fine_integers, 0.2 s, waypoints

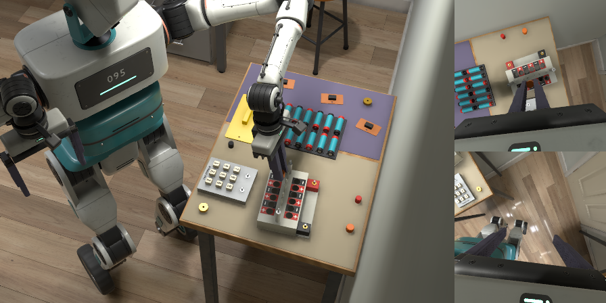R 259 -240 293, 0 0 -100, 0 -100 0, 128. L 484 244 142, 19 10 -98, 47 -88 0, 18. Base. Camera 1114 -363 1384, -49 35 -80, 59 80 -2
25902,-23974,29280,-31408,3,18,12800,48387,24385,14192,-29815,-7526,-3251,1850,0,0,0

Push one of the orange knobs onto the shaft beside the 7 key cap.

25917,-23970,29301,-31411,0,-1,12800,43205,23087,12894,-29354,-8926,-3069,0,0,4,1
